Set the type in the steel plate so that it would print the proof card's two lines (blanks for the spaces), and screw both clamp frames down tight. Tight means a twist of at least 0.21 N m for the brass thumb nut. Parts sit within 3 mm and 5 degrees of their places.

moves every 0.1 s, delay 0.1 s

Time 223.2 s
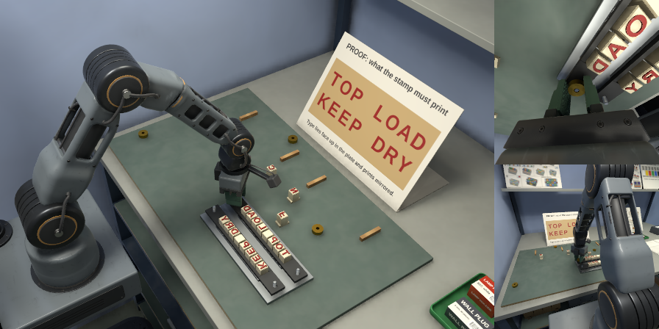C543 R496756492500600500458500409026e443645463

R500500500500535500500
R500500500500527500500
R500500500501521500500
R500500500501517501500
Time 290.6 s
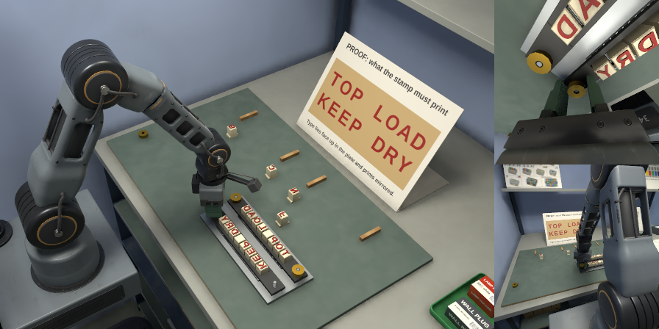C543 R483756484500600500517500401035e436639458

R500499500500449500500
R501499499500449500500
R500500500500449500500
R500500500500449500500
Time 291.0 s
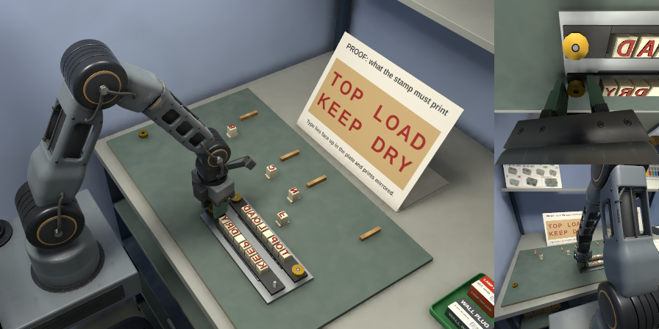C543 R483755483500600500581500442035e436639458

R500500500500449499500
R500500500500449499500
R500500500500449500500
R500500500500449500500
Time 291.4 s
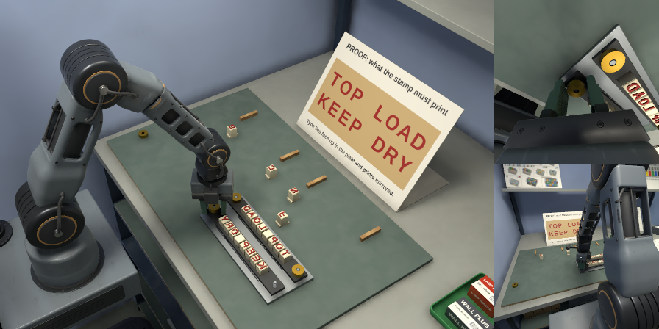C543 R483755484500600500599500516035e436639458

R500500500500449499500
R500500500500448499500
R500500500500448500500
R500500500500449500500
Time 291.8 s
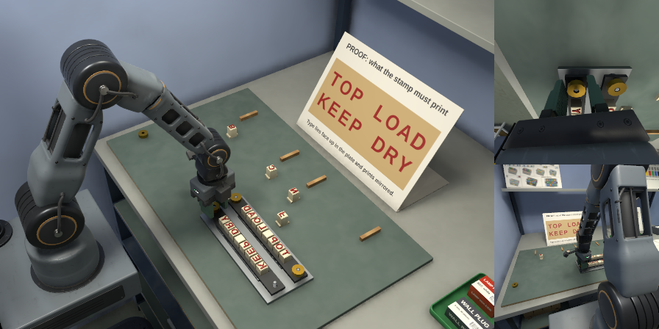C543 R483755484500600500558500582035e436639458

R500500500500449499500
R500500500500461499480
R500500500500482500500
hold
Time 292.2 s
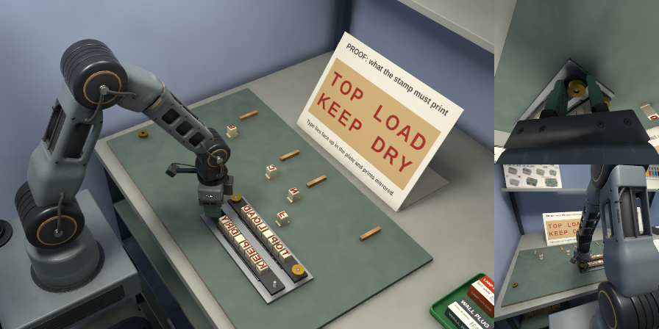C543 R483756484500600500507500600035e436639458

hold
R500500499500500500500
hold
R500500499500512500500
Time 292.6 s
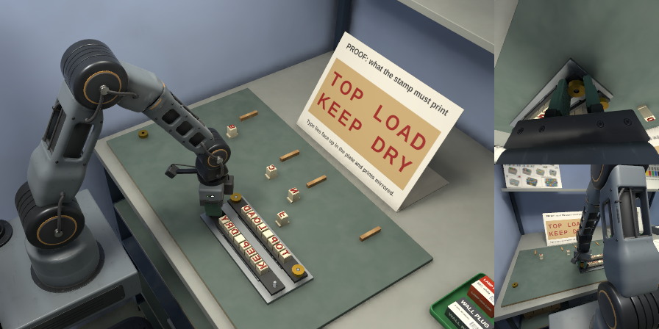C543 R483756484500600500506500600026e436639458

R500500499500533500500
R500500499500547500500
R500500500500551501500
R500500500500551501500
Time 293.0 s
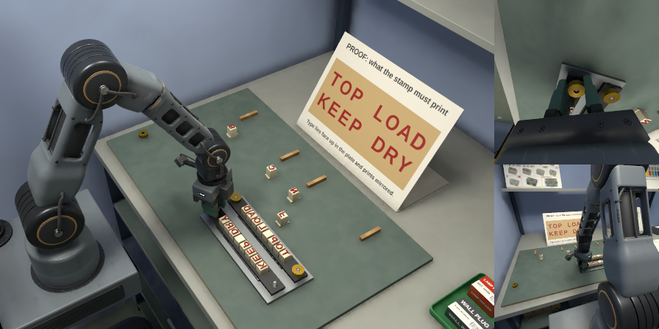C543 R483756483500600500563500577026e436639458

R500500500500551500500
R500500500500551500500
R500500500500551501500
R500500500500551501500
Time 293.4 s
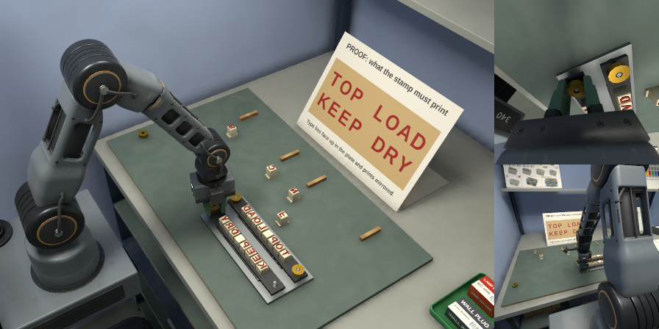C543 R483756483500600500599500510026e436639458

R501500500500551501500
R501500500500552501500
R501500500500552501500
R501499500501551501500
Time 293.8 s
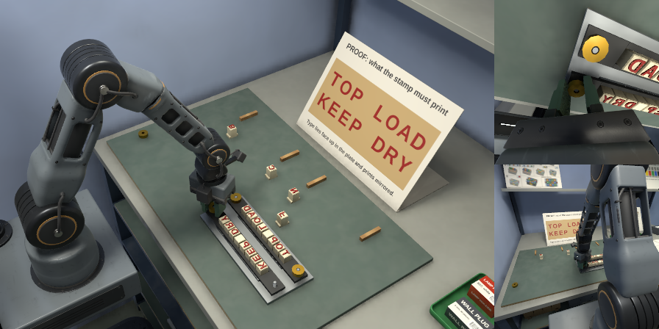C543 R483756483500600500578500437026e436639458

R501499500501551500500
R501499500500552500500
R501499500500552500500
R501499500500551500500
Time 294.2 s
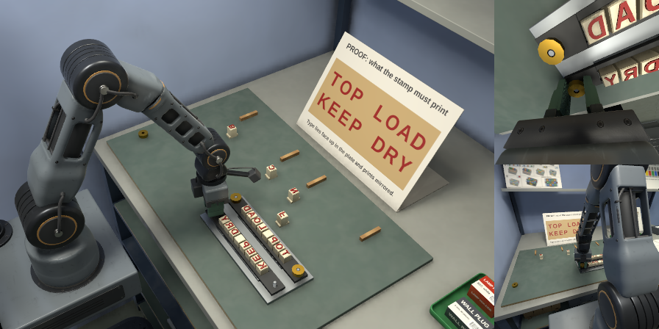C543 R483756484500600500510500401026e436639458

R501499499501551501500
R501499499501551501500
R501499499500552500500
R501499499500552500500
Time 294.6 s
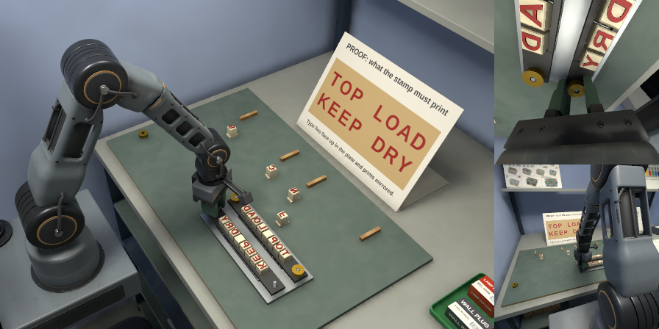C543 R483756484500600500437500423026e436639458

R501499499500551500500
R501499499500551500500
R501499499500551501500
R501499499500551501500
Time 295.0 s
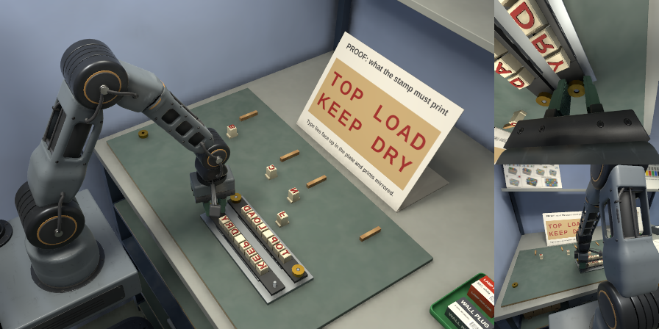C543 R483756484500600500401500490026e436639458

R501499499500551501500
R501499499500551501500
R500499499500551501500
R500499499500540500500
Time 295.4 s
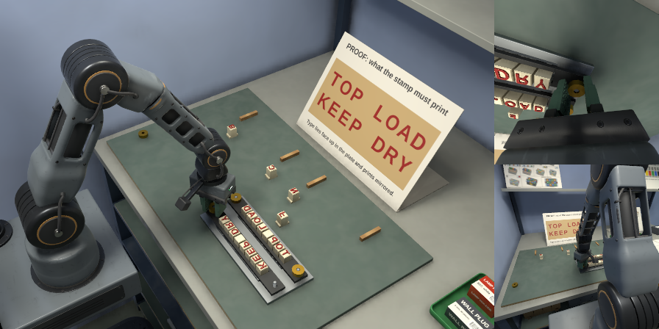C543 R483756484500600500422500563026e436639458

R500499499500519500500
hold
hold
R500499499500500500510
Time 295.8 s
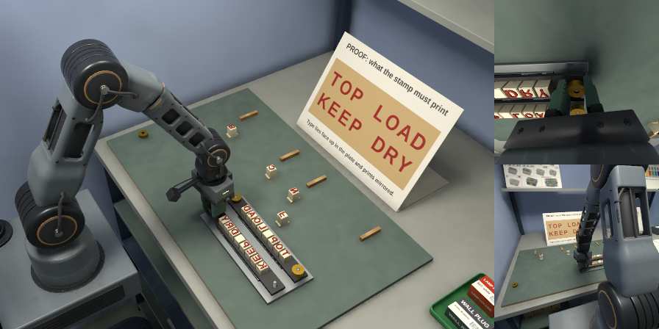C543 R483756484501600500434500575026e436639458

R500499499500500501509
hold
R500499499500499500500
hold
hold
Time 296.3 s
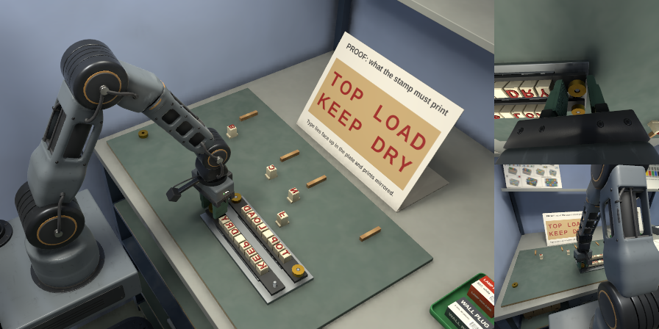C543 R483755483500600500434500575035e436639458

R500500500500496500500
R500500500500478500500
R500500500500459500500
R500500500500451500500
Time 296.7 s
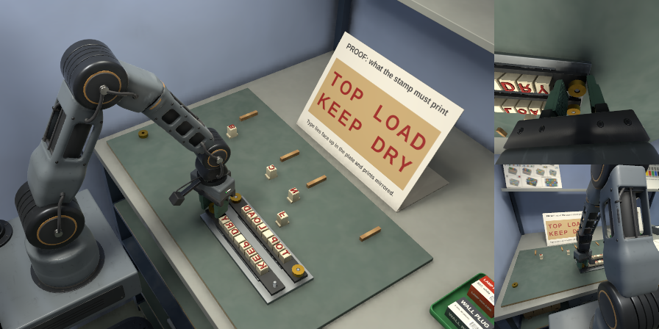C543 R483756483500600500413500550035e436639458

R500501500500449500500
R500501500500449500500
R500500500500449499500
R500500500500449499500
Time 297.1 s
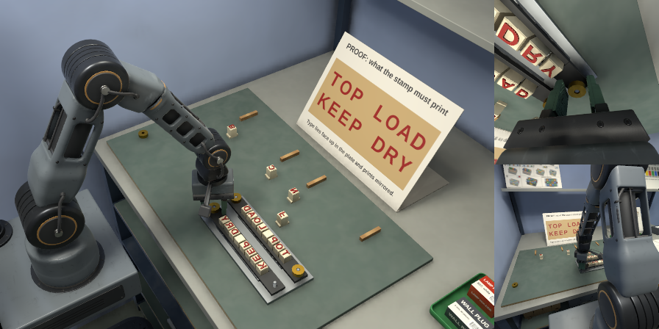C543 R483756483500600500403500474035e436639458

R500500500500449500500
R500500500500449500500
R500500500500449500500
R500500500500448500500
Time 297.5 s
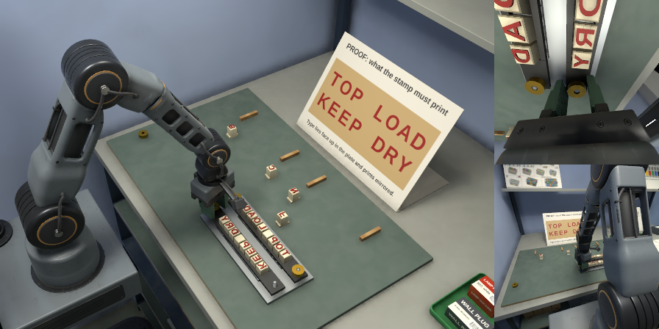C543 R483756484500600500450500413035e436639458

R500500500500449500500
R500500499500449500500
R500500499500449499500
R500500500500449499500
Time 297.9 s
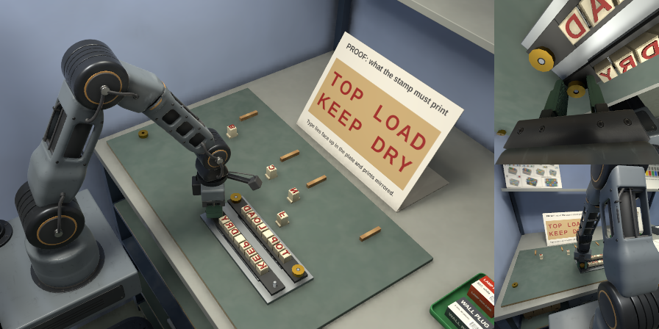C543 R483756483500600500526500403035e436639458

R500499501500449500500
R500499500500449500500
R500500500500449500500
R500500500500448500500
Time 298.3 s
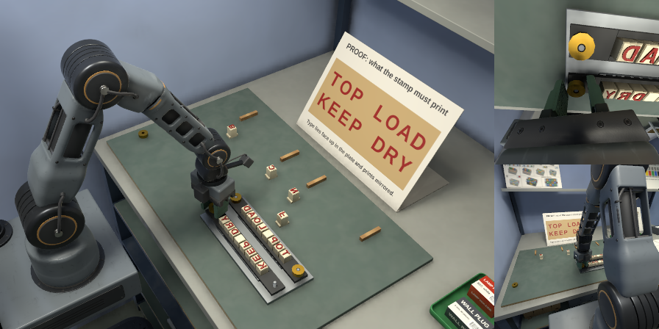C543 R483756483500600500587500450035e436639458

R500500500500449499500
R500500500500449499500
R500500500500449500500
R501500500500449500500
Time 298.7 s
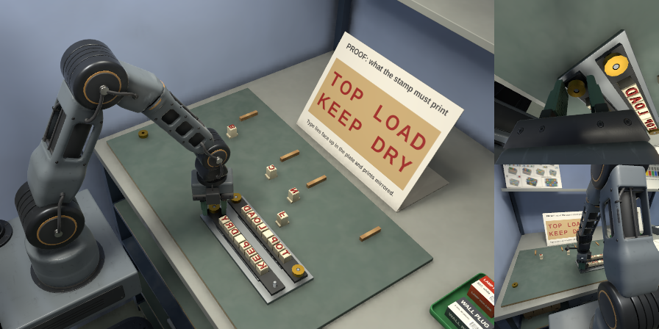C543 R483756484500600500597500526035e436639458

R500500500500449499500
R500500500500449499500
R500500500500449500500
R500500500500448500500
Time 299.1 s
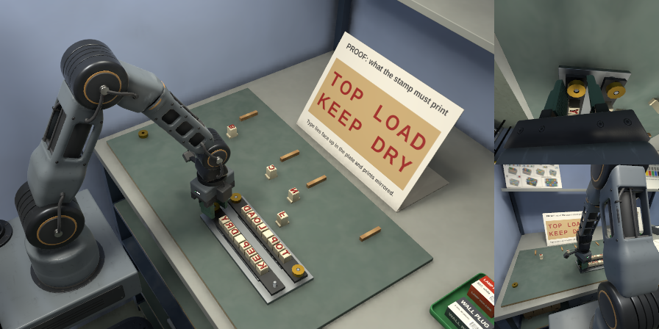C543 R483756484500600500550500586035e436639458

R500500500500452499480
R500500500500471499500
R500500500500490500500
hold
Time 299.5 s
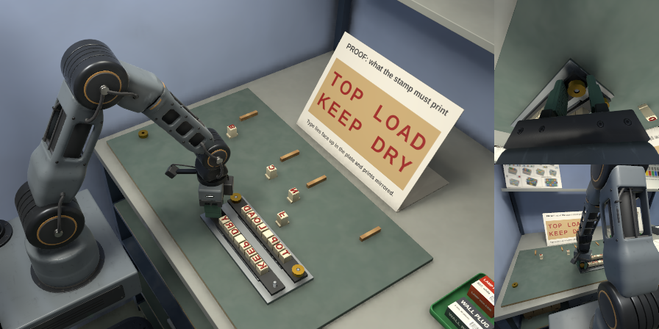C543 R483756484500600500506500600035e436639458

hold
hold
R500500499500504500500
R500500499500522500500
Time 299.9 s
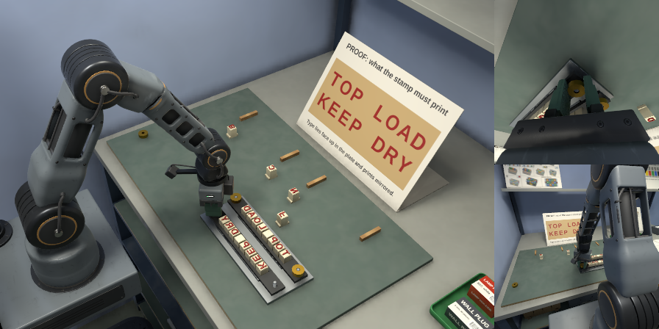C543 R483756484500600500509500600026e436639458

R500500499500541500500
R500500500500549501500
R500500500500551501500
R500500500500551501500
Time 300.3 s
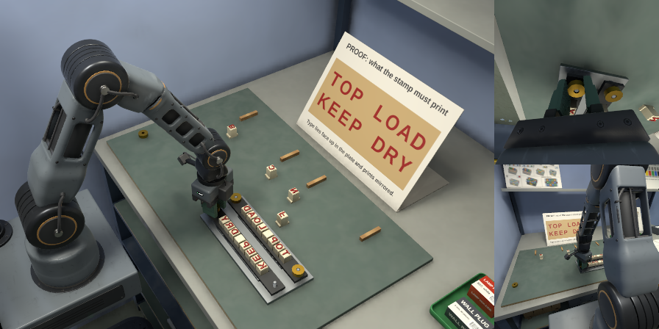C543 R483756483500600500570500571026e436639458

R500500500500551501500
R500500500500551501500
R500500500500552501500
R500500500500552501500
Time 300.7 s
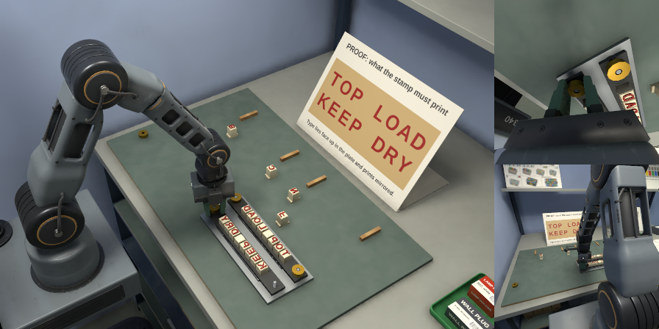C543 R483756483500600500600500500026e436639458

R501500500500551501500
R501500500500551501500
R501500500500551501500
R501499500500551501500
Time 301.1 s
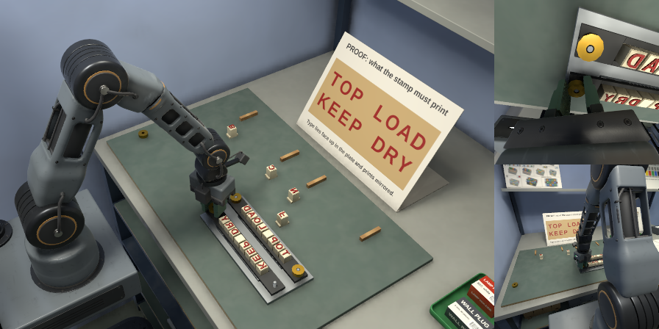C543 R483756483500600500571500430026e436639458

R501499500500552500500
R501499500501552500500
R501499500501551500500
R501499500501551500500
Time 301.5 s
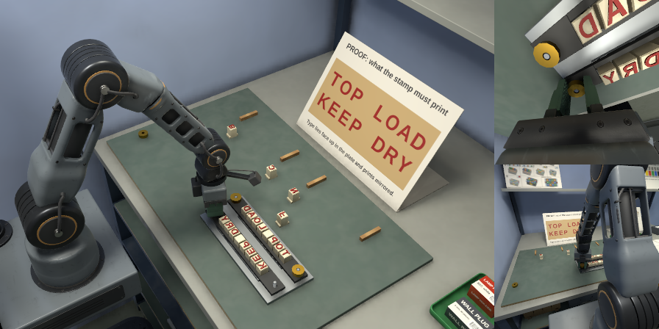C543 R483756484500600500501500400026e436639458

R501499499501552500500
R501499499501552500500
R501499499501551501500
R501499499501551501500
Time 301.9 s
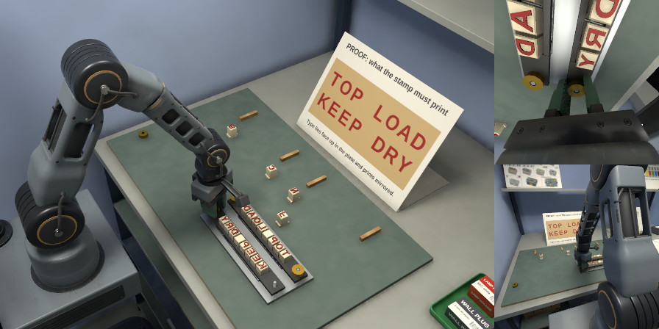C543 R483756484500600500430500429026e436639458

R501499499500551500500
R501499499500551500500
R501499499500551500500
R501499499500552501500
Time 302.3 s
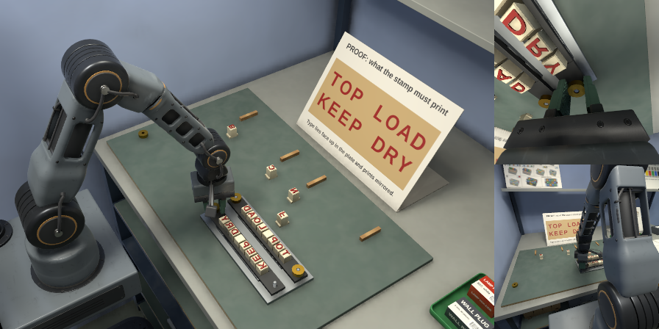C543 R483756484500600500400500499026e436639458

R501499499500552501500
R500499499500551501500
R500499499500547501500
R500499499500530501500
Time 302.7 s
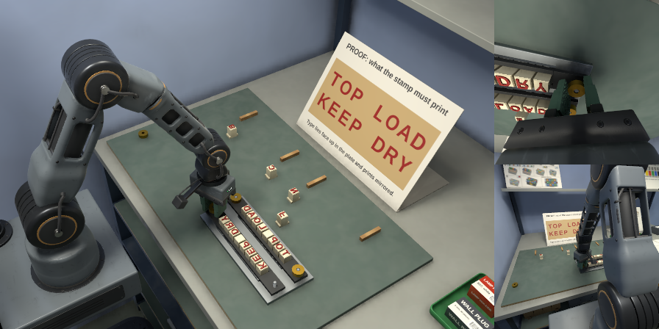C543 R483756484501600500427500569026e436639458

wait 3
R500499499500500500510
R500499499500500500509
hold
hold
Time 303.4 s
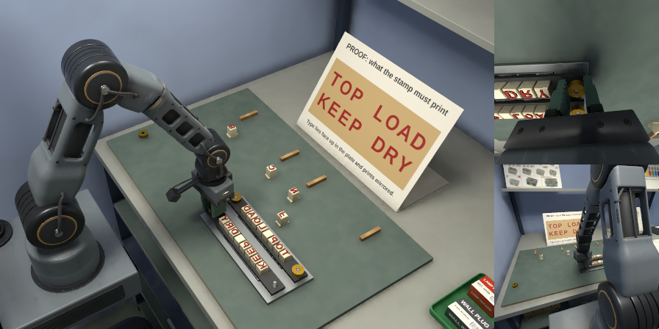C543 R483756484501600500434500576026e436639458

hold
hold
R500500500500488500500
R500500500500467500500
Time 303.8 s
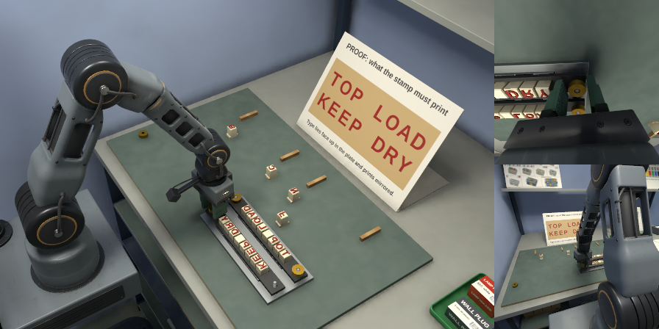C543 R483756483501600500432500574035e436639458

R500500500500453500500
R500501500500449500500
R500501500500449500500
R500500500500449500500
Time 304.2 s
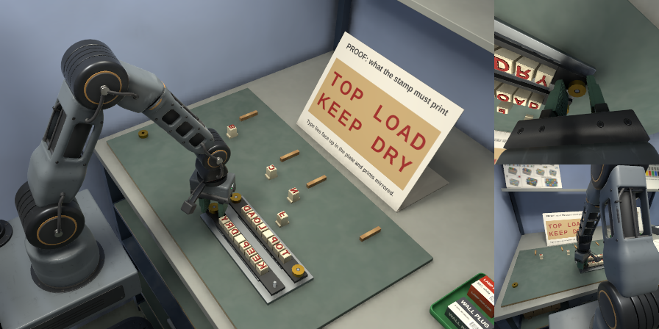C543 R483756483500600500401500513035e436639458

R500500500500449499500
R500500500500449499500
R500500500500448500500
R500500500500449500500
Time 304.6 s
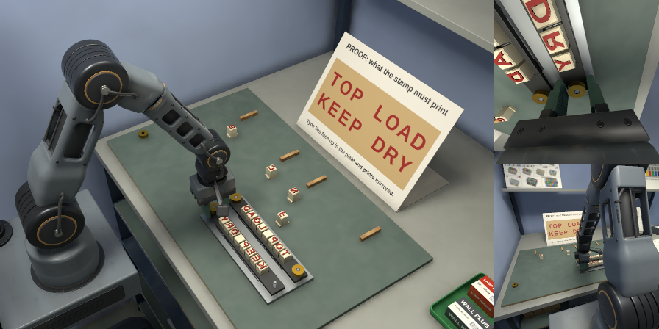C543 R483756483500600500421500439035e436639458

R500500500500449500500
R500500500500449499500
R500500500500449499500
R500500500500449500500
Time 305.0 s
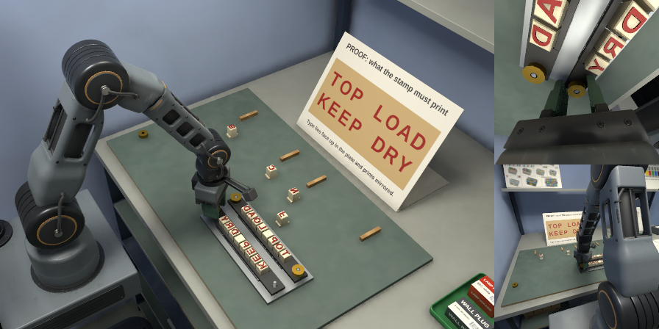C543 R483756483500600500487500401035e436639458

R500499500500449500500
R500500499500449500500
R500500499500449499500
R500500500500449499500
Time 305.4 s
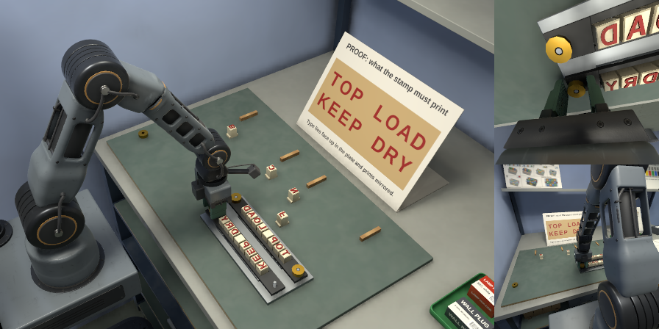C543 R483756483500600500561500421035e436639458

R500500501500449500500
R500500500500448500500
R500500500500449499500
R500500500500449499500
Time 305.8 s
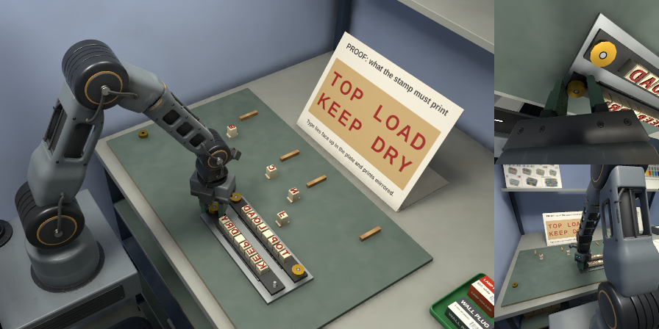C543 R483756483500600500599500487035e436639458

R500500500500449500500
R500500500500449500500
R500500500500460499480
R500500500500481499500
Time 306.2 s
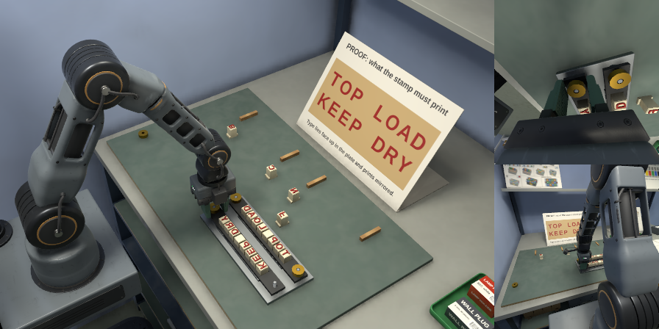C543 R483756483500600500581500559035e436639458

hold
hold
hold
hold
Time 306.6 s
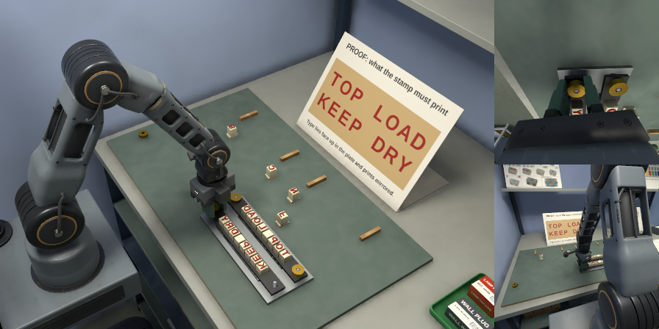C543 R483756483500600500575499566026e436639458

R500499500500511500500
R500499500500530501500
R500499500500544501500
R500499500500548501500
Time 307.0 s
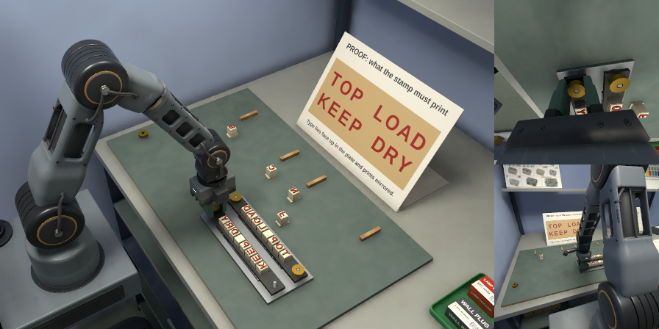C543 R483756483500600500591500540026e436639458

R500499500500548501500
R500499500500548501500
R501499500500548501500
R501499500500548501500
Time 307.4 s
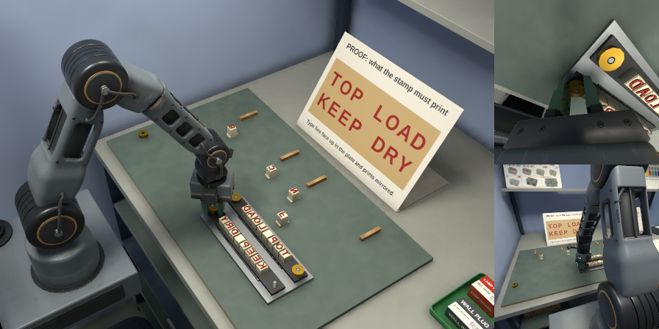C543 R483756483501600500595500469026e436639458

R501499500500548501500
R501499500500548501500
R501499500500548501500
R501499500500549500500
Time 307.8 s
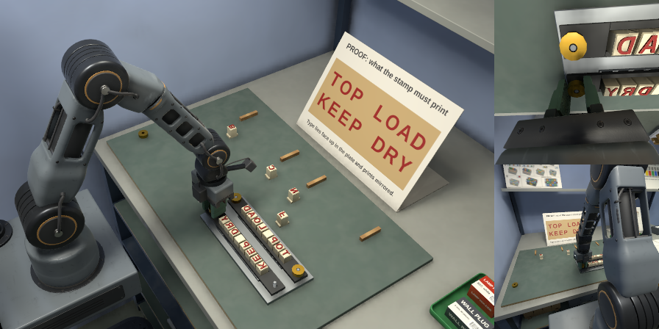C543 R483756483500600500550500413026e436639458

R501499500501549500500
R501499500501548500500
R501499499500543500500
R501499499500535500500
